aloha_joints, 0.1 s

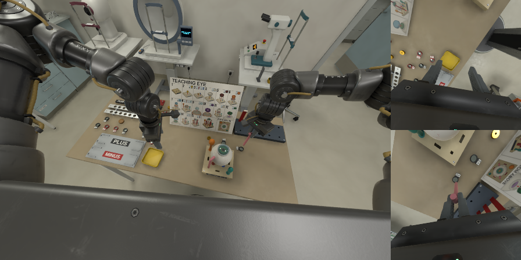R joints 93 35 -111 111 -71 -5 38, 475 -247 1026, 0 0 -100, 80 60 0, 11. L joints 105 25 -112 135 -70 0 116, 378 175 1097, -1 0 -100, -99 -15 1, 63. Torso joints 897. Base. Camera 120 5 1580, 54 4 -84, 7 -100 0
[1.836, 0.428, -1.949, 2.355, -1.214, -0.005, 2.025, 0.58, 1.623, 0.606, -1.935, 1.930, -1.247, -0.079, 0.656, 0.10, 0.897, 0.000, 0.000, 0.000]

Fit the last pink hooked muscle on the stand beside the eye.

[1.822, 0.428, -1.956, 2.350, -1.213, -0.021, 2.020, 0.58, 1.618, 0.472, -1.972, 2.033, -1.214, -0.124, 0.881, 0.06, 0.903, 0.000, 0.000, 0.000]
